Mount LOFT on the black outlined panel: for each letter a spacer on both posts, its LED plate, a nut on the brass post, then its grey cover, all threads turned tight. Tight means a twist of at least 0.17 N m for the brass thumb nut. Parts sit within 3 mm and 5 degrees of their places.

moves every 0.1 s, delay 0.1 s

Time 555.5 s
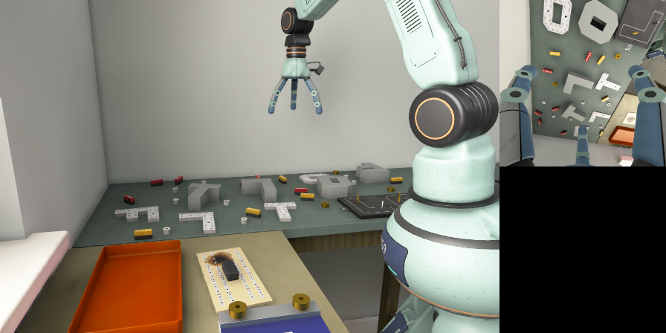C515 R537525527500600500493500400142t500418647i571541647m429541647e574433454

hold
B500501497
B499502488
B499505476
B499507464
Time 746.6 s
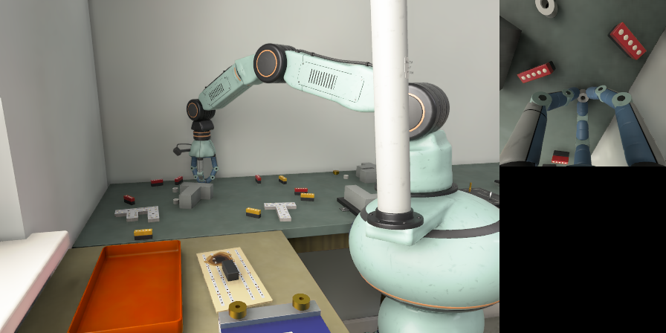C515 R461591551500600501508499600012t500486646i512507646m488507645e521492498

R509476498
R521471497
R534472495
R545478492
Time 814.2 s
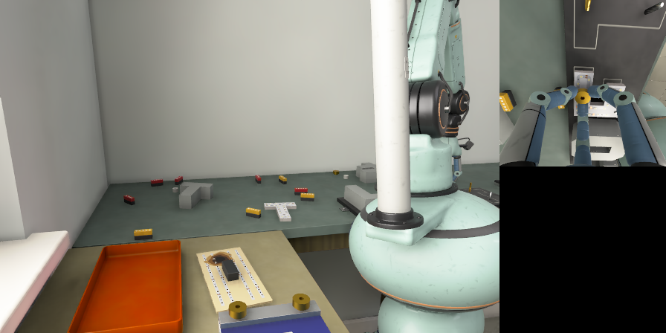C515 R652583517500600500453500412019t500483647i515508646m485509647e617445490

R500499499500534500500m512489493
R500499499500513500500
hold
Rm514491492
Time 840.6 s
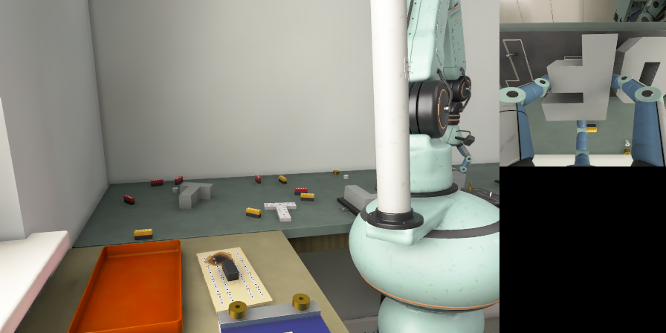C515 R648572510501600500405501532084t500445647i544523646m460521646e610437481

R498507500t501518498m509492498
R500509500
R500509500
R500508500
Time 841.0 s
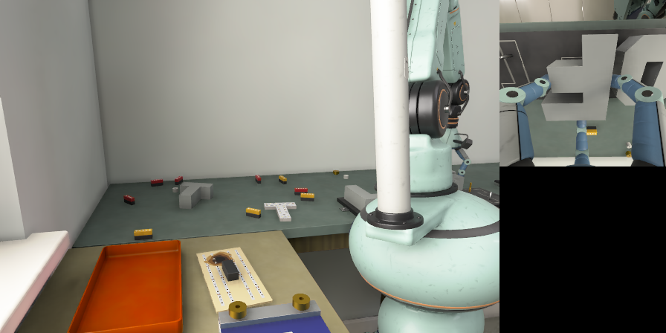C515 R648576510501600500406501534084t500445646i544523646m459521646e611439483

R500508500
R500508500
R500510500
R500513500t501517499i482482496m508493499
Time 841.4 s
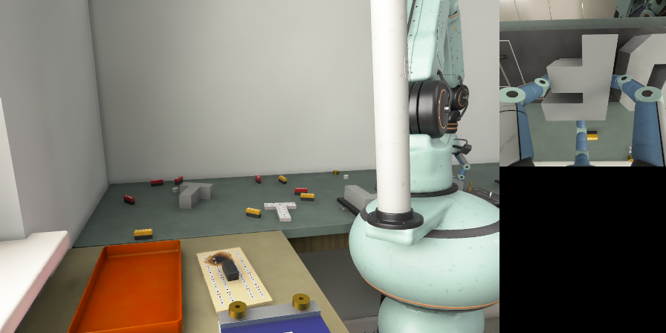C515 R648579510501600500406501533084t500445646i544523646m459520646e613441486

R500515500
R500514500
R500509500t501518498m509494498
R500506500t501519498i482482495
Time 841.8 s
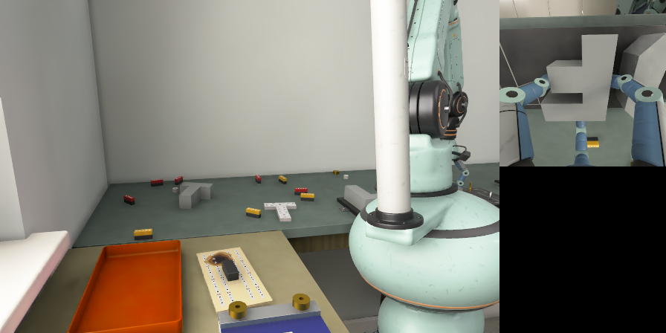C515 R648584510501600499406501534084t500445646i544523646m459520646e615443488

Rt501517499
R500506500t501517499i483483496m509494499
Rt501516499
hold
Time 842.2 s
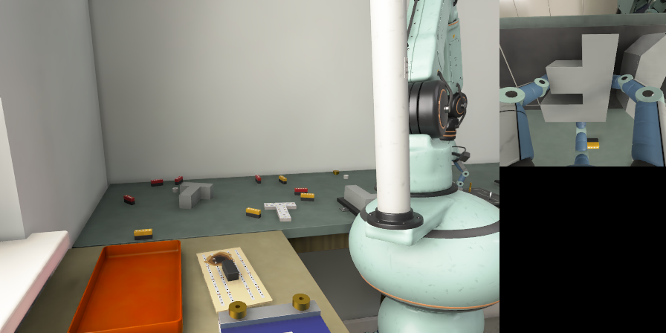C515 R648584510501600499406501533085t500444646i544523646m459520646e615443488

Rt501512499i487489498m506496499
R500504500t500504500i496496500m502499500
R500502500t500499500i501500500m499501500
R500500500t500497500i503501500m497502500
R500498499t500495500i504502500m496502500
R500494499i505504500m492506500
R500489500t500499501i504503501m494506501
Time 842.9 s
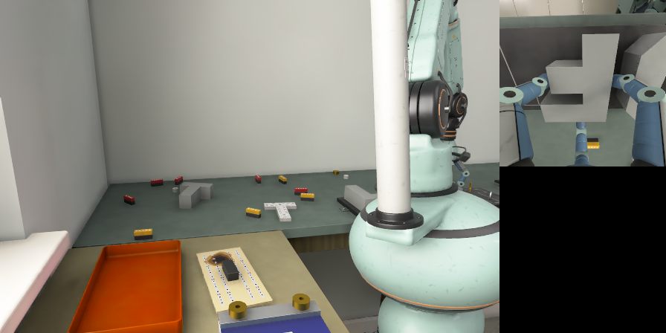C515 R648584510501600499406501533093t500440646i547525646m455522646e615442488

R500484500t500504501i501502501
R500482500
R500488500t500503500m500501500
R500496500
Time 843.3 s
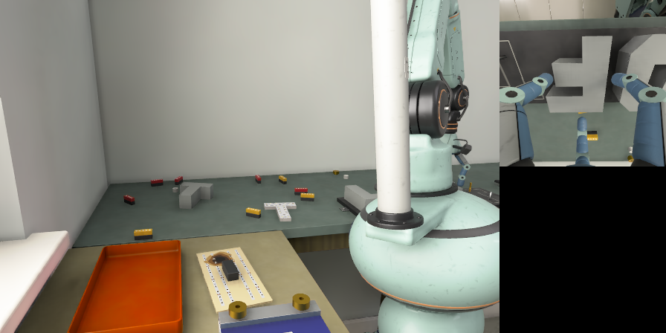C515 R648577510501600500406501533098t500443647i549528647m450527647e612439483

hold
hold
R494495502t500511500i490495500m510495500
R485490504500499500500
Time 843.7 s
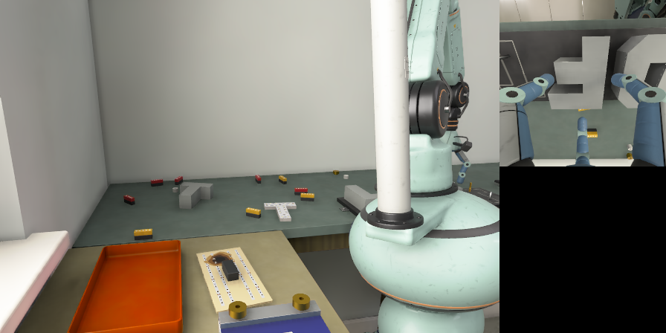C515 R647576511501600500406501534092t500446647i547527647m453527647e610438483

R473490508t500509500i490495500m510495500
R462493511500499500500t500511500i490494500m510494500
R453496512500498501500t500511500i490494500m510494500
R448497513500498501500t500512500i489494500m511494500
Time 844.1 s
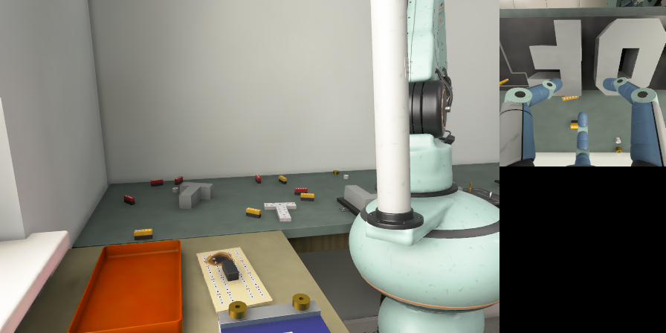C515 R631572515501600500405501531063t500461647i534520647m466520647e600435481

R448498513500498500500t500513500i489494500m511494500
R445500513500498501500t500513500i489494500m511494500
R444500513500498501500t500503499i498499499m503499499
R445500513500498501500t500508497i490494496m510494496
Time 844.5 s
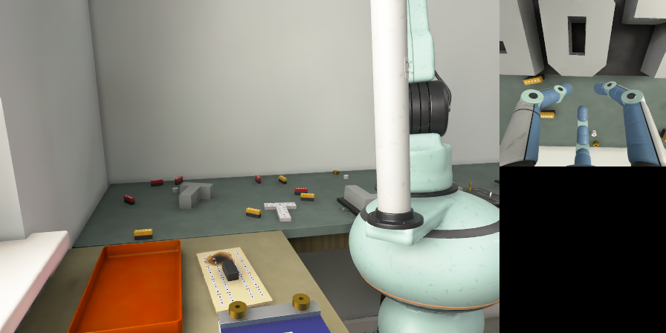C515 R608572521501600499404501529036t500475647i523513647m477513647e589434481

R445500512501498501500t500504500i495497500m505497500
R445500511501498501500t500508498i491495497m509495497
R445500510500498501500t500514494i483490491m517490491
R444500509500498501500t500502499i497498499m503498499
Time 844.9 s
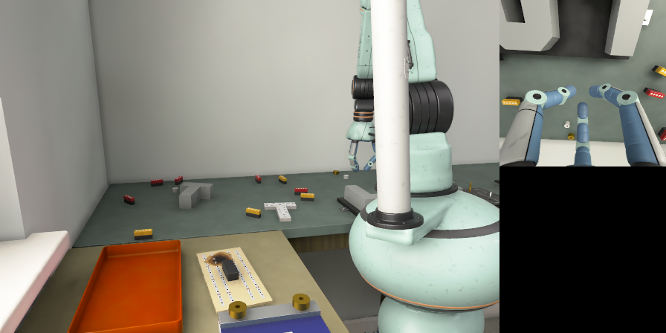C515 R584572526502600500403502526013t500484643i512507642m488507642e579435481

R446500509500498501500t500505499i493496498m507496498
R445500509500498502500t500491504i510506506m490506506
R444500508500498502500t500493503
R444500507500498501500
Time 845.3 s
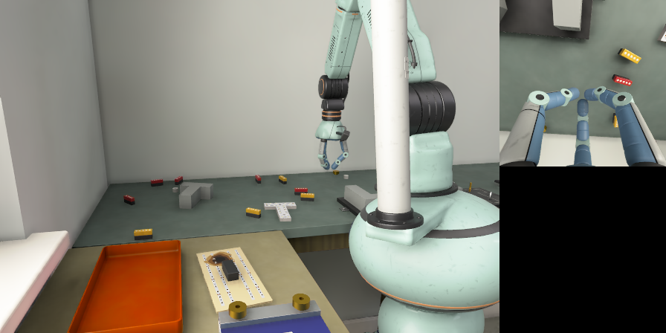C515 R561572530501600500403501523019t500481645i515509645m485509645e570437482

R443501507500497501500t500498501
R444501506
R445500505500498501500
R446500505500498501500
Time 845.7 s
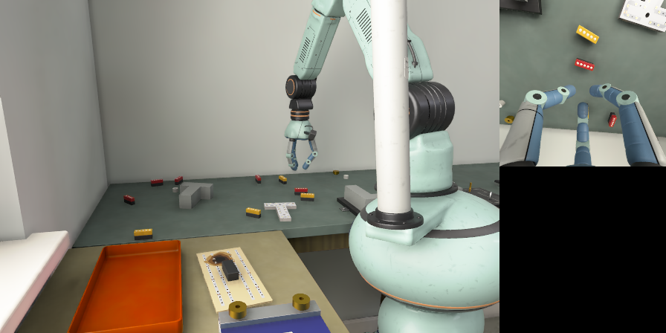C515 R536572532501600500402501520026t500479646i518511646m482510646e560441484

R445500504500498501500
R444500503500498501500
R445500502500498501500
R444501502500498501500
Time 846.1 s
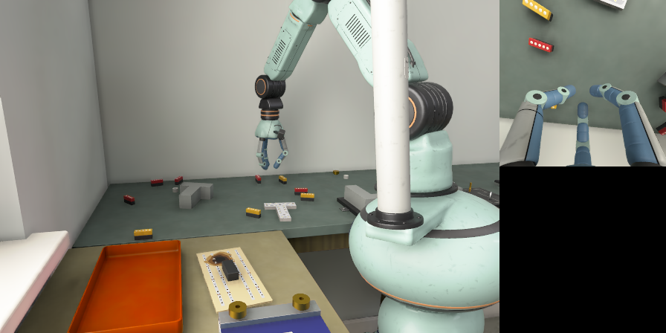C515 R512572534501600500401501517026t500479646i518511646m482511646e549447486

R445501501500498501500
R444500500500498501500
R444500500500498501500
R445500499501498501500
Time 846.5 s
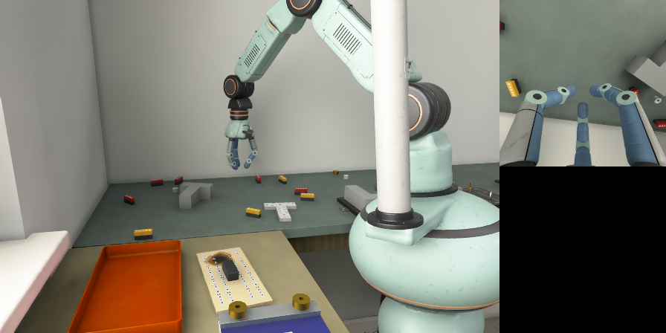C515 R488572534501600500401501514026t500479646i518511646m482511646e537456487

R444500498501498500500
R445500497500498500500
R446502497500498501500
R445505496500497501500
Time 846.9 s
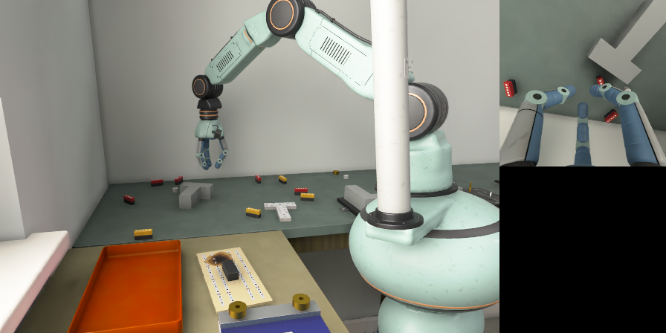C515 R463572534501600500401501511026t500479646i518511646m482511646e525469487

R446511495
R450518495500498501500
R463523497
R476526498
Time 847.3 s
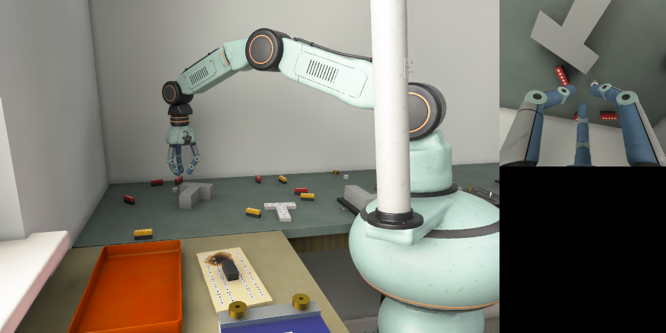C515 R443580532501600500400501508026t500479646i518511646m482511646e513490487

R488522499
R495515500
R499506500
R500502500
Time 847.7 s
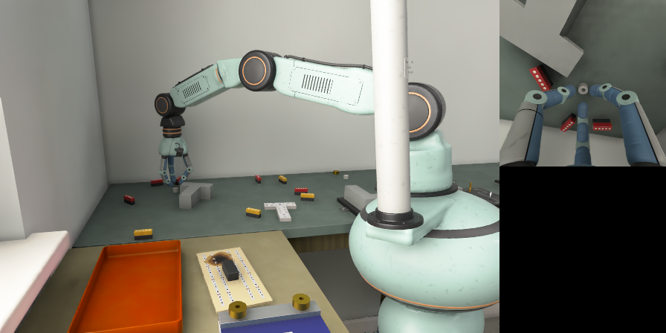C515 R440587531501600500400501508026t500479646i518511646m482511646e510498488

hold
hold
R500508500
R500515500
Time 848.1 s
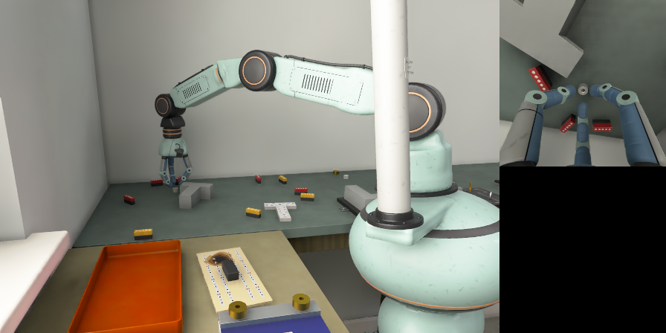C515 R440588531500600500400500508026t500479646i518511646m482511646e510499488

R500514500
R500508501
R500504500
hold
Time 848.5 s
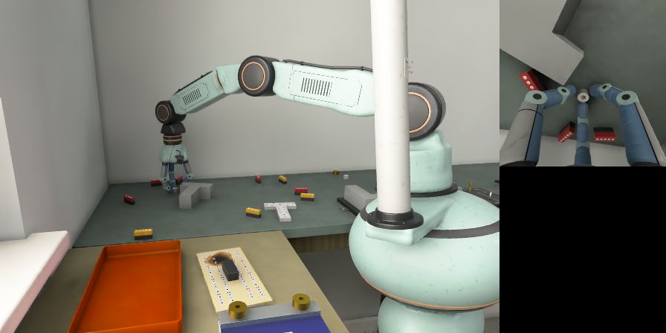C515 R440592531500600500400500508026t500479646i518511646m482511646e510501488

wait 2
Rt500505500i496498500m504498500
hold
Rt500505500i496497500m504498500
Rt500501500i499499500m501499500
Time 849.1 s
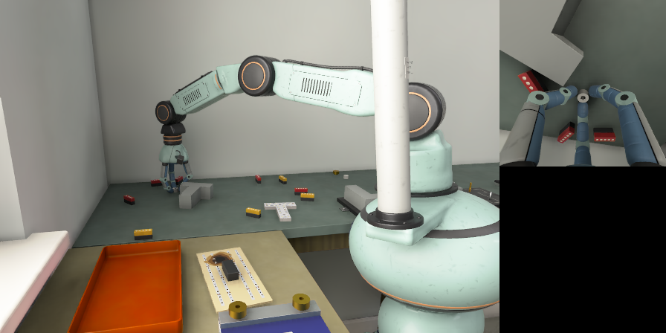C515 R440592531500600500400500508019t500483646i515509646m485509646e510501488

Rt500505498i494496497m506496497
Rt500509496i489494494m511493494
Rt500510495i487492493m513492493
Ri489493494m512493494
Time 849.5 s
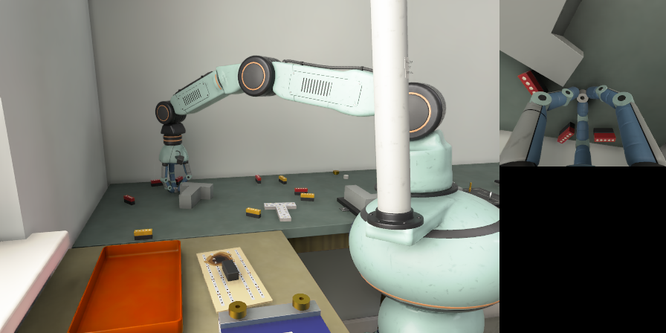C515 R440592531500600500400500508013t500486646i512507645m487507645e510501488

R500499500
R500498500
R501492500
R502483500
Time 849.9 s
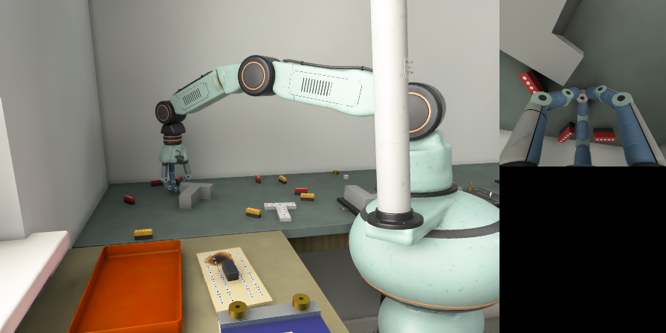C515 R440591531500600500400500508012t500486646i512507645m488507646e510500488

R509475500
R520470500
R532471499
R544478499
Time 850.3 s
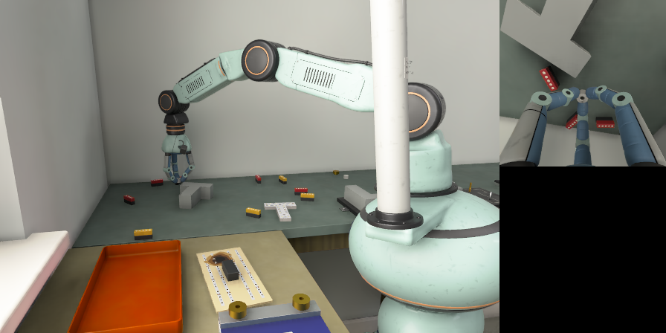C515 R446580531500600501400500508012t500486646i512507645m488507646e516483487

R551486499
R554492498
R554497498
R555499499
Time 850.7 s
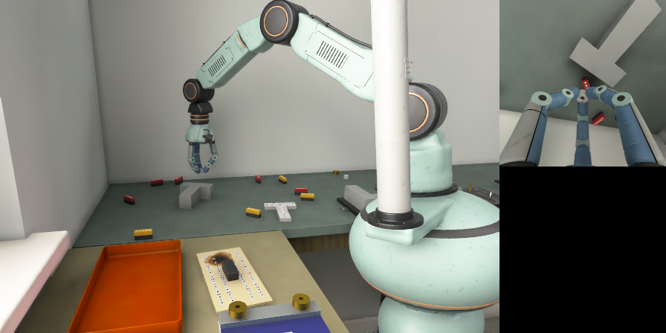C515 R468575530499600501400499508012t500486646i512507645m488507646e529463486

R554500498
R555500498
R555500499
R555500499
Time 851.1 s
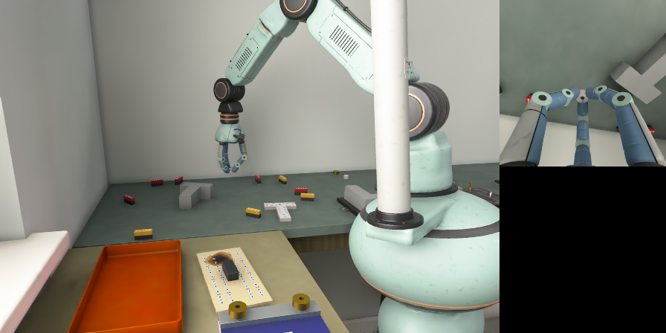C515 R492575529500600500400500508012t500486646i512507645m488507646e541452485

R554500499
R554500499
R554500499
R554500498
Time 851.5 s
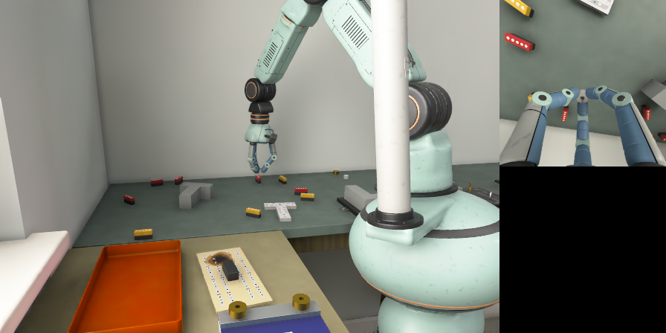C515 R515574529500600500400500508012t500486646i512507645m488507646e552444484

R555500498
R554500499
R554500499
R555500499
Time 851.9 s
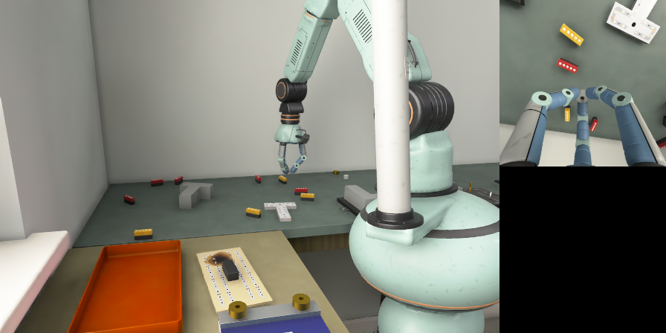C515 R539574528500600500400500508012t500486646i512507645m488507646e562439483

R554500498
R555500498500499499500
R555500499
R555500499
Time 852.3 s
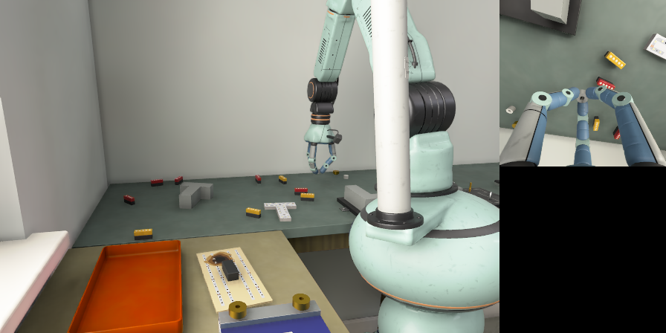C515 R563574527500600500400500507012t500486646i512507645m488507646e572437482

R555500499
R555500499
R555500499
R554501499
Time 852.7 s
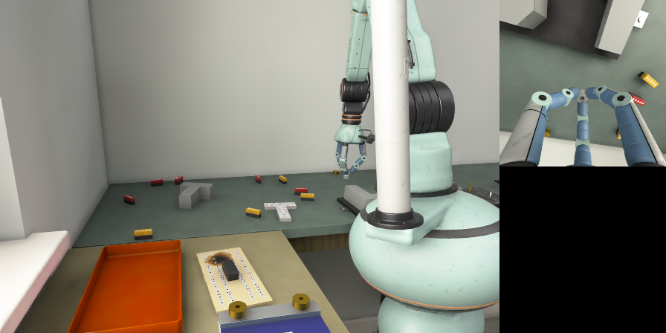C515 R587574526500600500400500507012t500486646i512507645m488507646e582436483

R554501499
R554500500
R554500500
R555500499
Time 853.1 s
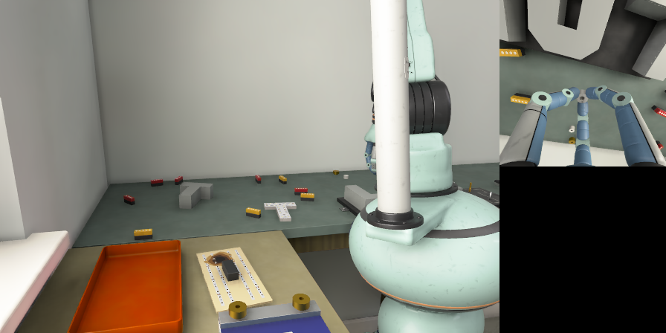C515 R611574525500600500400500507012t500486646i512507645m488507646e592437485

R554500499
R555500499
R556501500i490494495m511492493
R555501500
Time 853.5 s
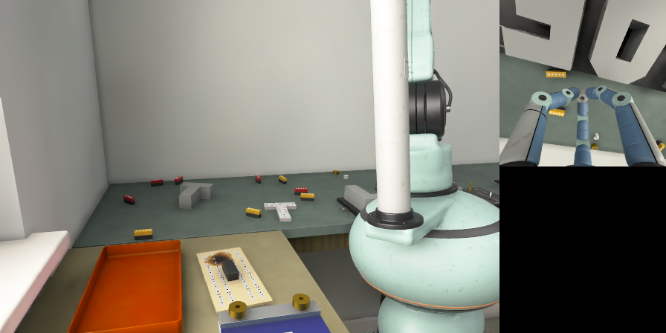C515 R634574524500600500400500507012t500486646i512507645m488507646e605439487

R554500500
R554500499
R554501499
R555503499
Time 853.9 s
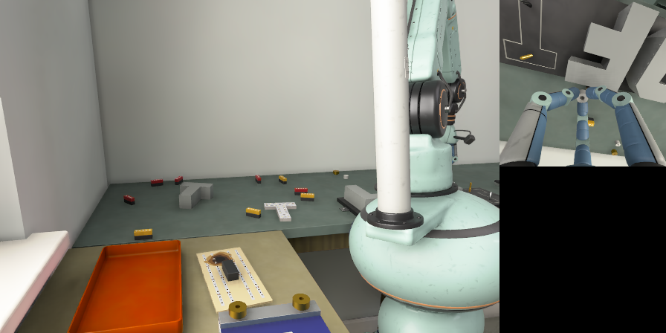C515 R658574523500600500400500507012t500486646i512507645m488507645e618444488

R549505499
R542508499
R529509499
R516509500
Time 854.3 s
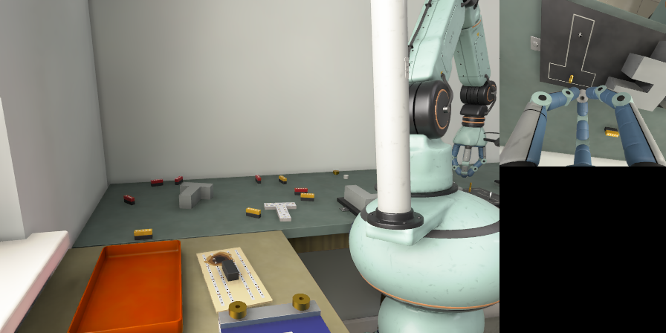C515 R678577522500600500400500507012t500486646i512507645m488507645e630451489

R507507500
hold
hold
hold
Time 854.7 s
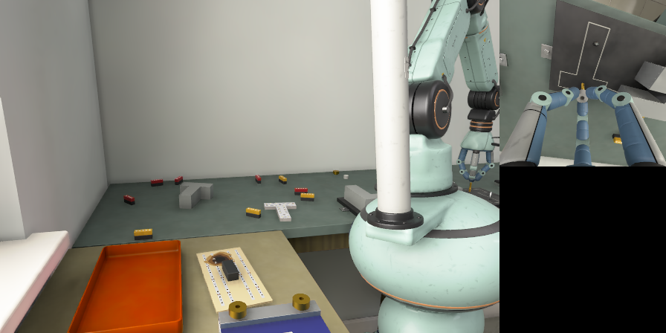C515 R681580522500600500400500507012t500486646i512507645m488507645e632452490

hold
R500502500
R499503500
R499504500
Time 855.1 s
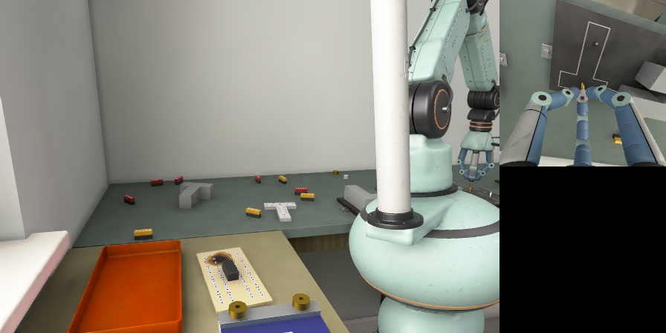C515 R681580522500600500400500507012t500486646i512507645m488507645e632453490

R500505500
R500506500
R500508500
R500513500
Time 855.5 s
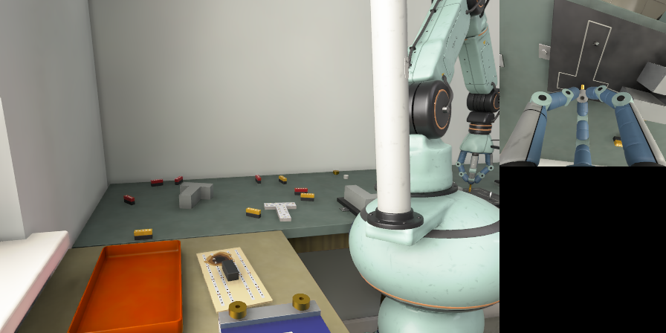C515 R681582522500600500400500507012t500486646i512507645m488507645e633454491

R500516500
R500513500
R500509500
hold
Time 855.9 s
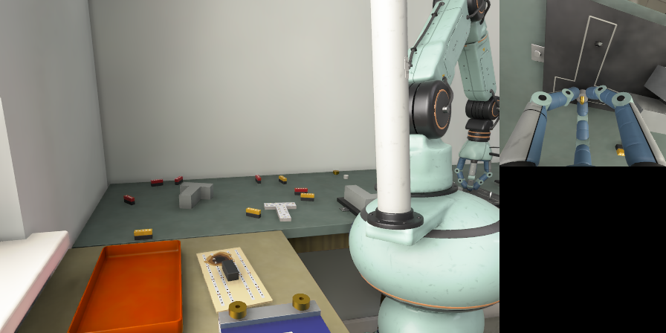C515 R681588522500600500400500507012t500486646i512507645m488507645e635457493

Rt500510496i490493495m511493494
hold
hold
Rt500507496i493495495m508495495
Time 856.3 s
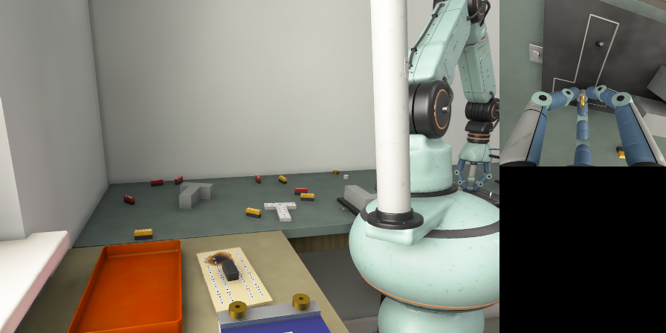C515 R681589522500600500400500507012t500486646i512507646m488507645e635457493

R500498500t500502499i497498499m503498499
R500495500t500499500i501501500m499500500
R500492500t500497500i503502500m497501500
R497485501t500496500i504502500m496502500
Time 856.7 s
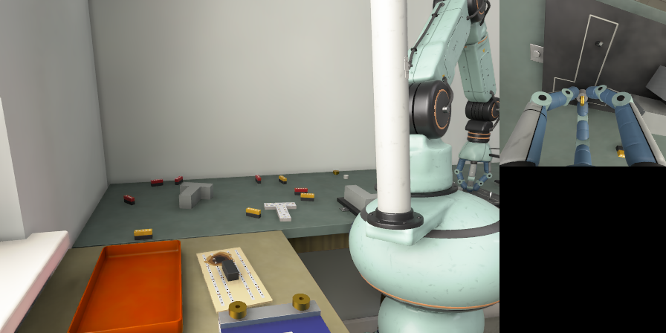C515 R681587522500600500400500507015t500484646i513507646m486507646e634456492

R491479504500501500500
R478481512500503500500t500498500i502502500
R465487519500504500500t500498500i502501500m499501500
R457494523500505500500
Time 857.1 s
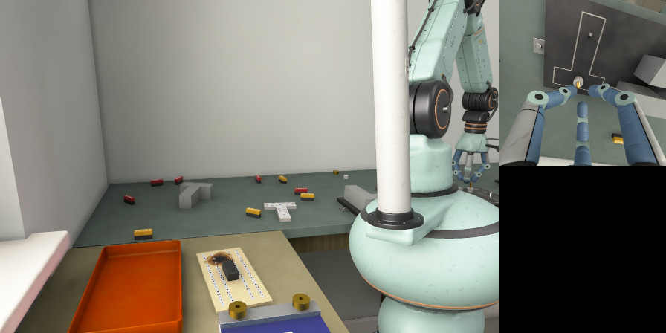C515 R674580526501600500400501510023t500481646i517509646m483509646e626451492

R454497525500505501500i501501500m499501500
R453499525500505501500m499501501
R453500524500505501500
R454501524500506500500
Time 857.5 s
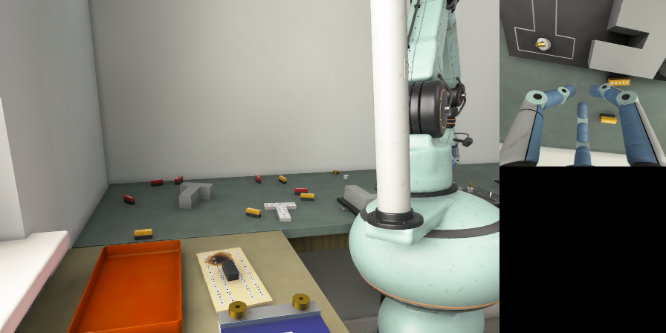C515 R654578537501600500402501517025t500479646i518510646m482510646e614449496

R454500525500506500500
R453500525500505501500
R454500525501505501500
R453500525501505501500
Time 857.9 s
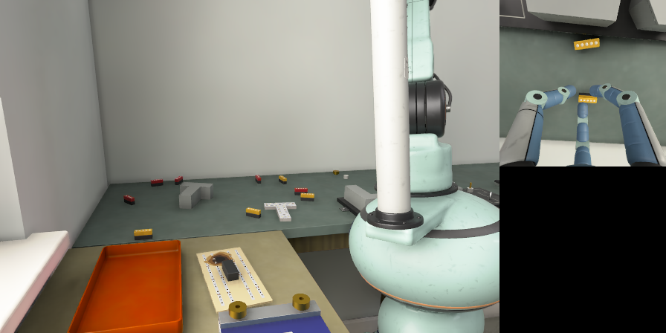C515 R634578548501600500403501526026t500479646i518510646m482510647e603449500

R453500525500505501500
R454501524500505501500
R455501524501505500500
R454504524500505500500
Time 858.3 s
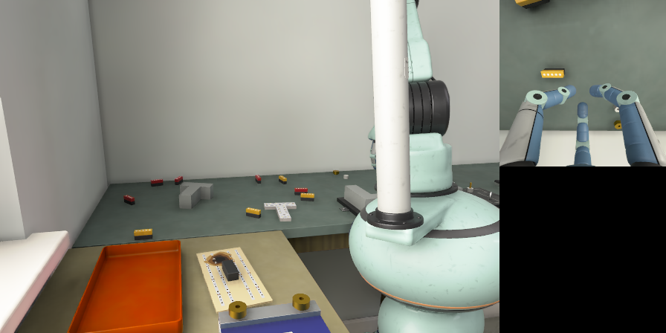C515 R614579559501600500406501533026t500479646i518510646m482510647e593451504

R455507524500505501500
R463511520501505501500
R472514515501504501500
R484514509
